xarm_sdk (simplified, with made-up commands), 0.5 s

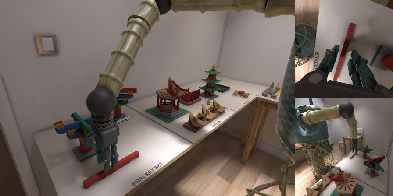R 627 -7 67, -1 -1 -100, 90 -43 0, 37. Camera 329 357 502, 35 -86 -38, -92 -38 3
arm.set_servo_cartesian([626.7, -6.7, 67.0, -179.8, 0.4, 64.6])
arm.set_gripper_position(279)

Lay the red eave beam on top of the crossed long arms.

arm.set_servo_cartesian([624.3, -13.4, 24.7, -179.8, 0.3, 64.6])
